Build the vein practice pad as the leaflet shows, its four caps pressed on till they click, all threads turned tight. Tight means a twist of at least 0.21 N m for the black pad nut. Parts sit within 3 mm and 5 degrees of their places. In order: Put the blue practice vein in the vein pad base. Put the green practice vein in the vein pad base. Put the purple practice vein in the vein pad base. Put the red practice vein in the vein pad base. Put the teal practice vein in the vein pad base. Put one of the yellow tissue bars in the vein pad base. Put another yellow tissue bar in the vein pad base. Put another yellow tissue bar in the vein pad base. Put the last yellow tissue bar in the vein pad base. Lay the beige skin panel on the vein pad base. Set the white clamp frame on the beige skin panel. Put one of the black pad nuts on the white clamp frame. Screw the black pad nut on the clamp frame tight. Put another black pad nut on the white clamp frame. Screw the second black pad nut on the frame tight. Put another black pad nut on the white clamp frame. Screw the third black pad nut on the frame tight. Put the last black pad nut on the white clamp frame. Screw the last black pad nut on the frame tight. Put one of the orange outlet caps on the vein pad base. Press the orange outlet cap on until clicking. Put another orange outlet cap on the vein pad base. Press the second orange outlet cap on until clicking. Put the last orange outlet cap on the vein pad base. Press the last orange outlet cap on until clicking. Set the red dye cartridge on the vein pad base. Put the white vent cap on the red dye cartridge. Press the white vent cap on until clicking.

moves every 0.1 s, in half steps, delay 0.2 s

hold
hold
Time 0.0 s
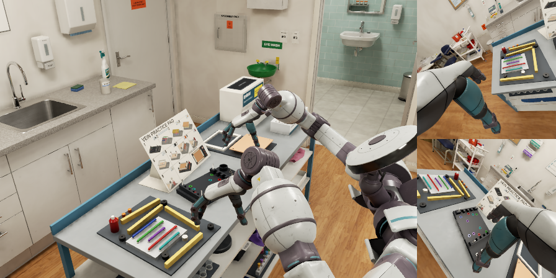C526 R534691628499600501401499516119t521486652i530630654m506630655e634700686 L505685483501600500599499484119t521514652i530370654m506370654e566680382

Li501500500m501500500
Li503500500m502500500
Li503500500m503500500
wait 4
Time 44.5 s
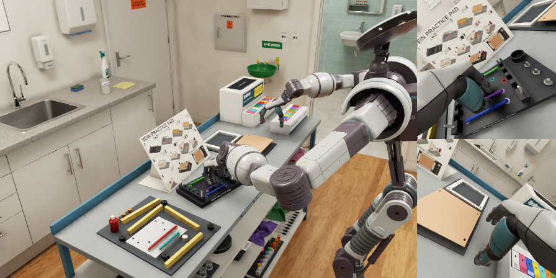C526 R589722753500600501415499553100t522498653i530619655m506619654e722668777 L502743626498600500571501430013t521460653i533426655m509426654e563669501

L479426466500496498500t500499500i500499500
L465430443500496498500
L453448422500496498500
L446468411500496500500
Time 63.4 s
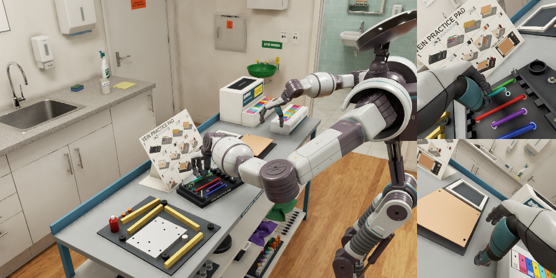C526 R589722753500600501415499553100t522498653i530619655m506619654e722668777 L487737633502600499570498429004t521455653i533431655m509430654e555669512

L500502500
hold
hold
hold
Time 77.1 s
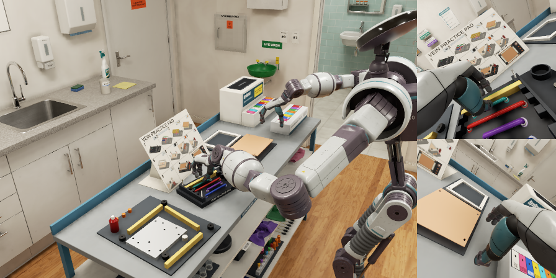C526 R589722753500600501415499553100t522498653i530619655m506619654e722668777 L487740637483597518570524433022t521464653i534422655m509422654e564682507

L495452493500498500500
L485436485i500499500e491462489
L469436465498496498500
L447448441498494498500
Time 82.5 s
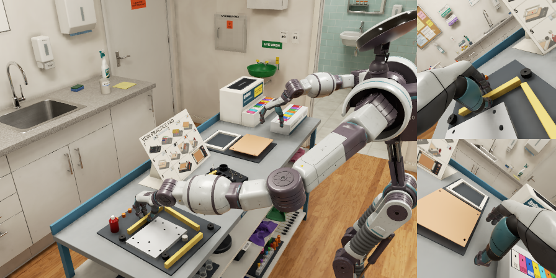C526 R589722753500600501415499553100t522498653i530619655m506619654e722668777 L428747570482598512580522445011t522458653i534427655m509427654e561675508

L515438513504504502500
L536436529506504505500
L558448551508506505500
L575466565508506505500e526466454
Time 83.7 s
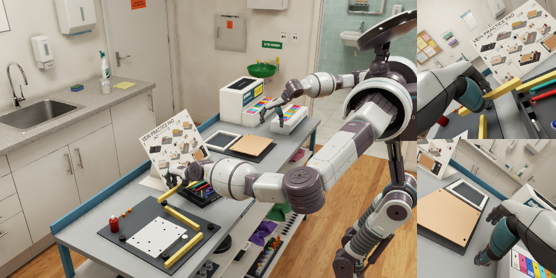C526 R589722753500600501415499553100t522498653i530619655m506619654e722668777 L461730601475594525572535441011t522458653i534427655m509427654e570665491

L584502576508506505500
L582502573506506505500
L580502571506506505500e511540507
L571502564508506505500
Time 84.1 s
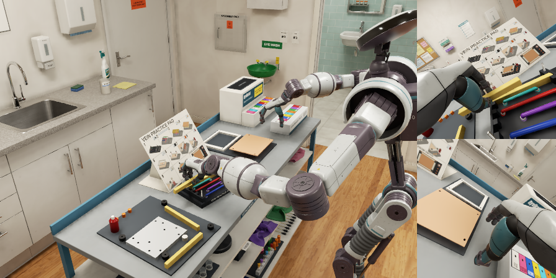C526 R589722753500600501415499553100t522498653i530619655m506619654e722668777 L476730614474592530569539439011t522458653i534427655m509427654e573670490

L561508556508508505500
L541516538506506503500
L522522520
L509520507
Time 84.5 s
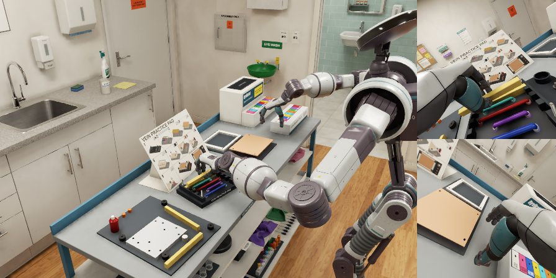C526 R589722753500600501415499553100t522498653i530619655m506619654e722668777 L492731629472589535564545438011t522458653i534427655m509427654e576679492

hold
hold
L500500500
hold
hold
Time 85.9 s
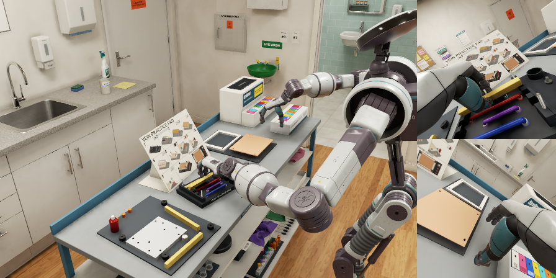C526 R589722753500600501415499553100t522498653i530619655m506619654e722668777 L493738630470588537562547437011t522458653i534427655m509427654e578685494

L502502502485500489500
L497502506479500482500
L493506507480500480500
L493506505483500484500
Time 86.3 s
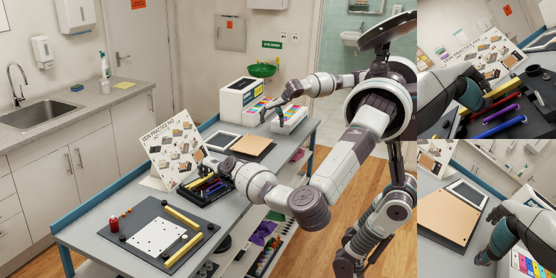C526 R589722753500600501415499553100t522498653i530619655m506619654e722668777 L493738630470590533562544435011t522458653i534427655m509427654e576684495

L496506504489500489500
hold
L500502502
hold
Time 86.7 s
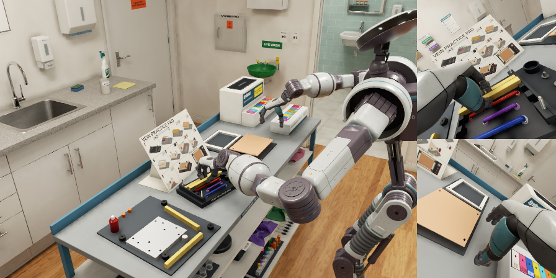C526 R589722753500600501415499553100t522498653i530619655m506619654e722668777 L492740631482596520567527431010t522458653i534427655m509427654e570680499

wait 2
Lt501490497i499505498m500503499
Lt500497500i500502500m500501500
Lt500501500i500499500m500499500
hold
Li500499500m500499500
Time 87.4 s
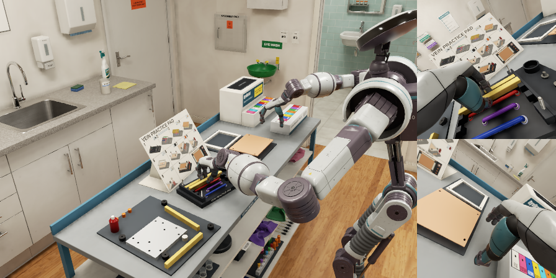C526 R589722753500600501415499553100t522498653i530619655m506619654e722668777 L493740631483596520567526431012t522459654i534427655m509426654e569680500

Lt500501500i500499500m500499500
Lt500503500i500497500m500497500
Lt500504500i500496500m500496500
Lt500503500i500496500m500497500
Lt500501500
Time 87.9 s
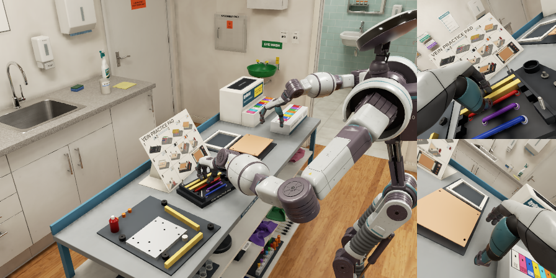C526 R589722753500600501415499553100t522498653i530619655m506619654e722668777 L493740631483596520567526431016t521461653i534425655m509424654e569680500

L498498500m500499500
L498482500t500502500i500498500m500497500
L500464498
L499444486500498500500
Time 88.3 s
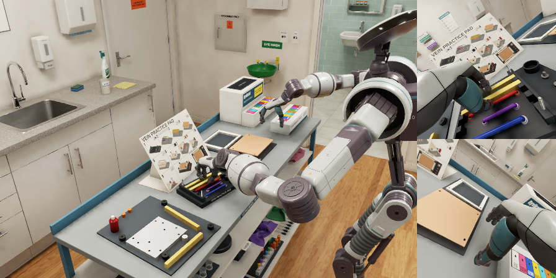C526 R589722753500600501415499553100t522498653i530619655m506619654e722668777 L492740631483596520567526430022t521464653i534421655m509421654e569680500

L495436467498496498500
L487440439
L484456412498496498500
L481476392
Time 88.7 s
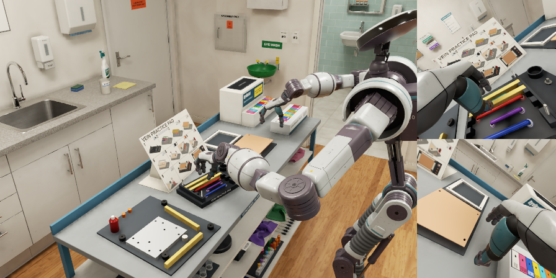C526 R589722753500600501415499553100t522498653i530619655m506619654e722668777 L492732630482596519568526431026t521465653i534419655m509419654e569675497

L480488386500496500500
L478496384500496500500
L478500386
L478500388498496498500
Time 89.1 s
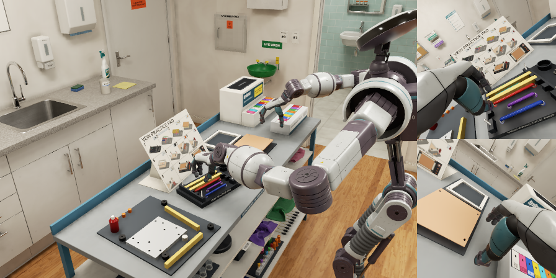C526 R589722753500600501415499553100t522498653i530619655m506619654e722668777 L488724609482597518570525433026t521465653i534419655m509418654e575659485

L478500386
L480500386498496498500
L478500384498496500500
L480502386498496500500
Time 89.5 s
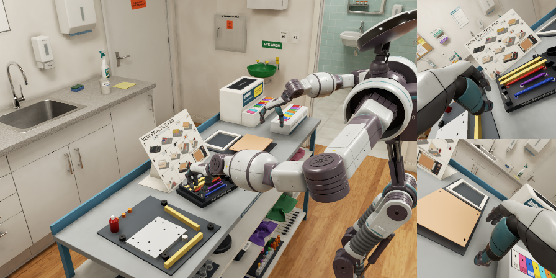C526 R589722753500600501415499553100t522498653i530619655m506619654e722668777 L484724586483597517572524434026t521465653i534419655m509418654e582642476

L478500388498496500500
Re500502500 L479502392498496498500e525464486
L479500396498496498500e527480484
L479502394500496498500
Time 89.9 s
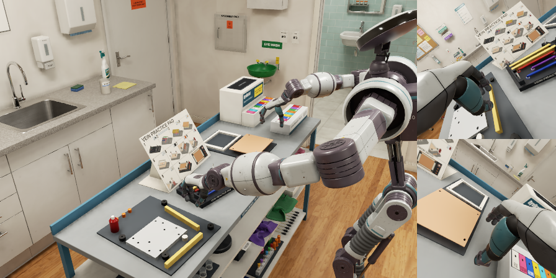C526 R589722753500600501415499553100t522498653i530619655m506619654e722668777 L480724563482597516573524436026t521465653i534419655m509418654e587629472

L480504388498496500500
L479514392498496500500
L481530394498496498500
L485550414498496498500
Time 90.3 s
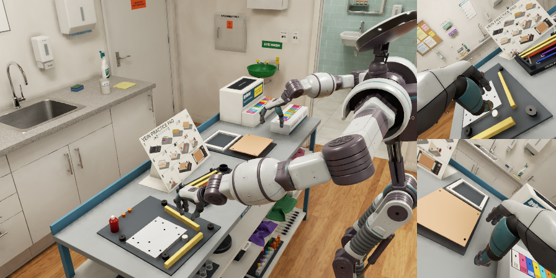C526 R589722753500600501415499553100t522498653i530619655m506619654e722668777 L476725541483597515575523438026t521465653i534419655m509418654e592626469

L489564441498496500500
L495566469
L497556488498498500500
L500534498
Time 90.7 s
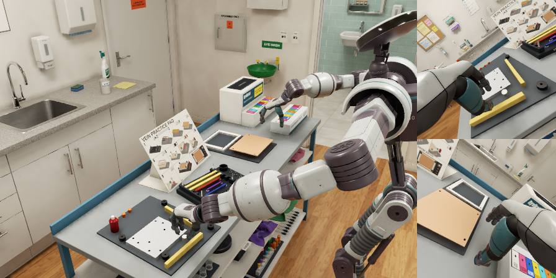C526 R589722753500600501415499553100t522498653i530619655m506619654e722668777 L473733524483598514577522440026t521465653i534419655m509418654e593630469

hold
L502504500
hold
hold
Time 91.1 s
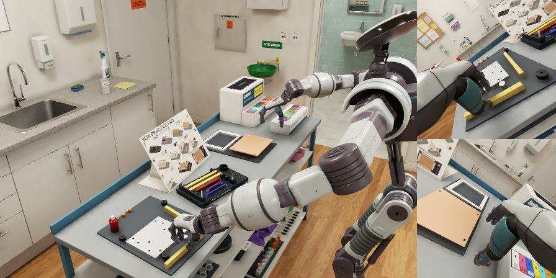C526 R589722753500600501415499553100t522498653i530619655m506619654e722668777 L472741522483598513577522441026t521466653i534419655m509418654e591633470

hold
L500508502
L500516500502498500500
L500520500
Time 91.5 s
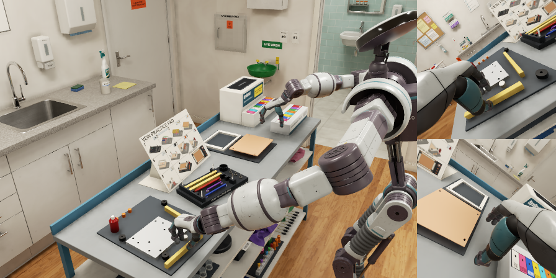C526 R589722753500600501415499553100t522498653i530619655m506619654e722668777 L472741522483598513577522441026t521466653i534419655m509418654e591633470

L500518498
L500516500
L500516500
hold
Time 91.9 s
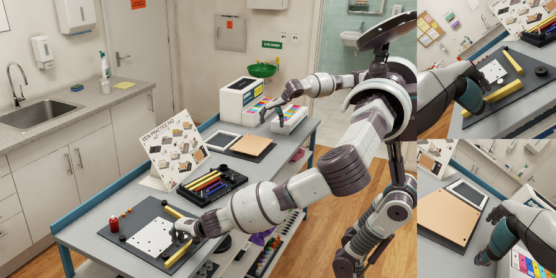C526 R589722753500600501415499553100t522498653i530619655m506619654e722668777 L472745522483598514578522441026t521466653i534419655m509418654e590635471

hold
hold
Lt500497500i500503500m500502500
Lt500494500i500506500m500505500
Lt500494500i500506500
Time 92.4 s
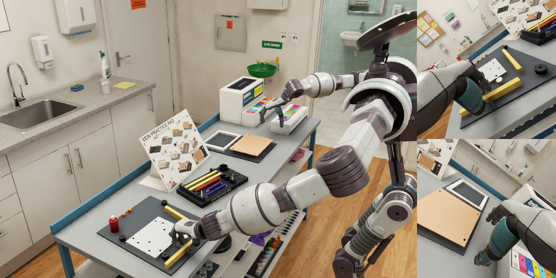C526 R589722753500600501415499553100t522498653i530619655m506619654e722668777 L472746522483598514578522441026t521466653i534419655m509418654e589636471

Lt500495500i500506500m500505500
Lt500495500i500506500m500505500
Lt500500499i500501500m500505500
Lt500498499i499503499m500501500
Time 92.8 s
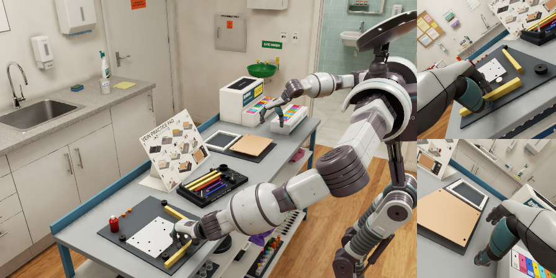C526 R589722753500600501415499553100t522498653i530619655m506619654e722668777 L472746522483598514578522441015t521460654i534425655m509424654e589636471

Lt501493498i499504498m500501499
Lt501488497i499506498m500503498
Lt501486497i499507498m500505498
hold
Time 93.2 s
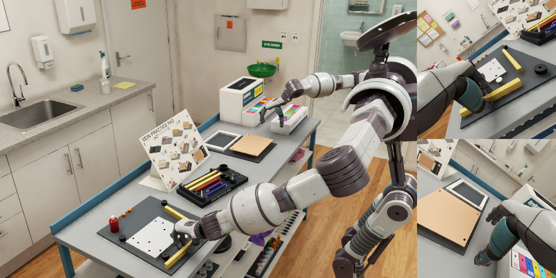C526 R589722753500600501415499553100t522498653i530619655m506619654e722668777 L472746522483598514578522441013t521460653i534427655m509426655e589636471

hold
Lt501488496m499505498
hold
hold
L500484500
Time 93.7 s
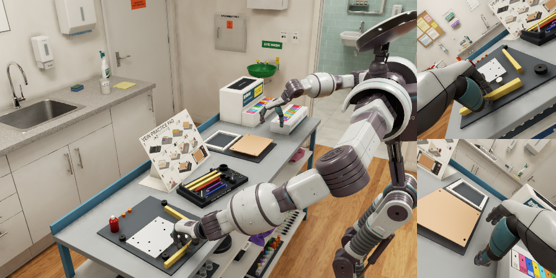C526 R589722753500600501415499553100t522498653i530619655m506619654e722668777 L472746522483598514578522441011t521458654i534427655m509426654e589636471

L500466500
L502442502502502502500
L505430510504504502500
L510418529506504503500
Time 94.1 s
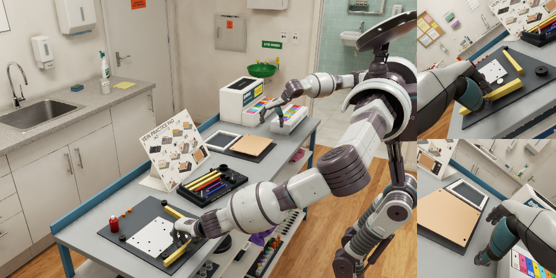C526 R589722753500600501415499553100t522498653i530619655m506619654e722668777 L472744522483598514578522441011t521458653i534428655m509426654e590634470

L513420553506504503500
L519436578506504505500
L524456596506504505500
L527478609506504505500
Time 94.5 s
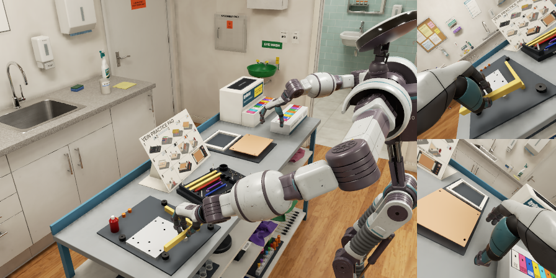C526 R589722753500600501415499553100t522498653i530619655m506619654e722668777 L474728528481597517576525440011t521458653i534428655m509426654e595628468

L527492607506504505500
L523500584506504503500
L515498556e487502507
L509498537e490504505
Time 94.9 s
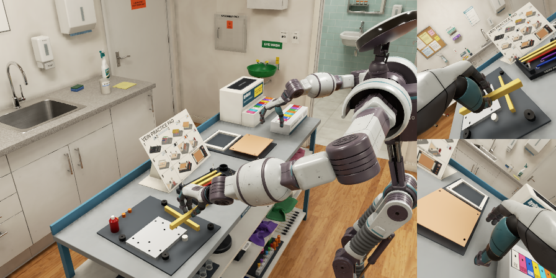C526 R589722753500600501415499553100t522498653i530619655m506619654e722668777 L479723548479595521574530439011t521458653i534428655m509426654e594624469

L507498535502502502500
L509502533502502502500
L509502535
L509498535502502500500
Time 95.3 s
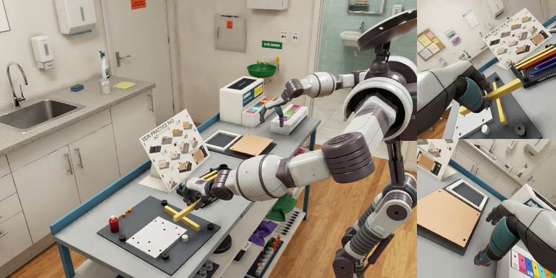C526 R589721753500600501415499553100t522498653i530619655m506619654e722667777 L481722557478595523573531439011t521458653i534428655m509426654e591624470

Re500500502 L509498531e491498507
Re500498502 L508500527502500502500e498510502
L508500523502500502500e502522498
L506496523
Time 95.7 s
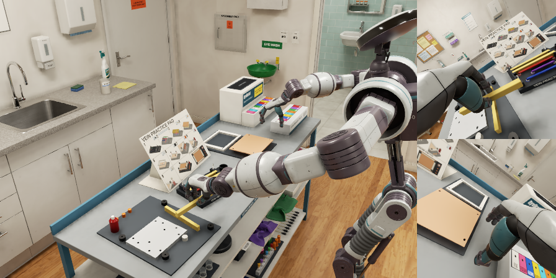C526 R589722753500600501415499553100t522498653i530619655m506619654e722668777 L483723564478595524572532438011t521458653i534428655m509426654e589623472

L506500525
L508502525502500502500
L506500525
L506500523
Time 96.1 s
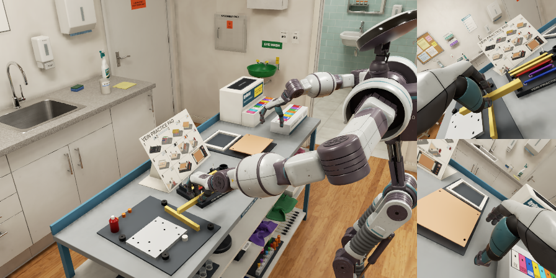C526 R589722753500600501415499553100t522498653i530619655m506619654e722667777 L484723568477594525571533438011t521458653i534428655m509426654e589627471

L508502529
L516500552502502500500
L521498578504504502500
L525500599506504505500
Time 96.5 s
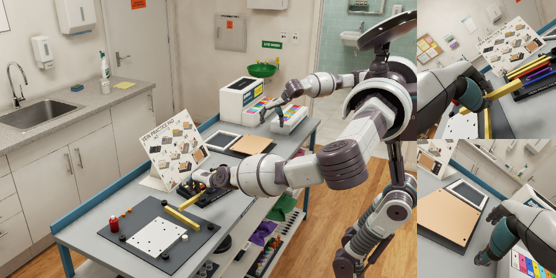C526 R589722753500600501415499553100t522498653i530619655m506619654e722667777 L485723574476594526571535439011t521458653i534428655m509426654e589631471

L527500607506504505500
L530502611506504505500
L530500611506504505500
L529506609506502505500
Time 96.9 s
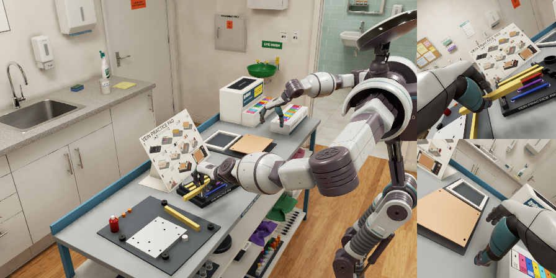C526 R589722753500600501415499553100t522498653i530619655m506619654e722667777 L490723592475592529569538438011t521458653i534428655m509426654e584639475

L527512609506504505500
L524524594506504505500
L519538576506504505500
L514546545t503488497
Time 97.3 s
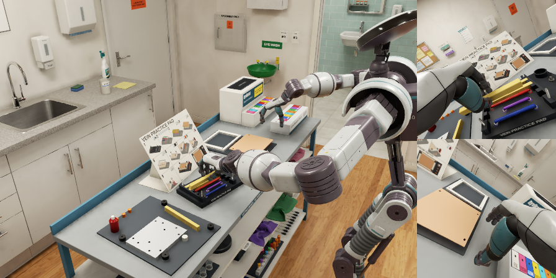C526 R589722753500600501415499553100t522498653i530619655m506619654e722667777 L496724614473590533566542438011t521458653i534428655m509426654e576650482

L508546521504502502500
L502530504
L500516498
hold
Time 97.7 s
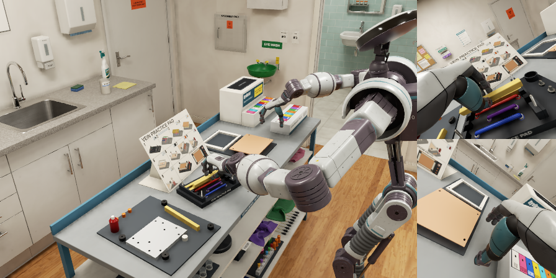C526 R589722753500600501415499553100t522498653i530619655m506619654e722667777 L499732625472589536564545438011t521458653i534428655m509426654e572661488

hold
hold
hold
L498506502500498498500
L496512502500496496500
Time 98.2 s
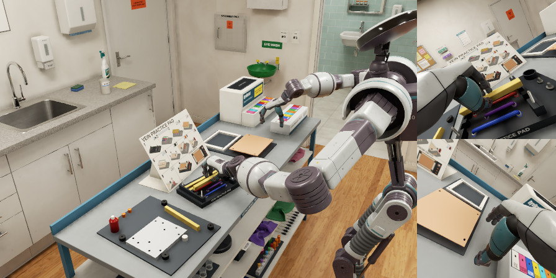C526 R589722753500600501415499553100t522498653i530619655m506619654e722667777 L499734625472589537564546438011t521458653i534428655m509426654e573663488

L498514502500496496500
L498510500
L498506498498500502500
L498506496495500506500
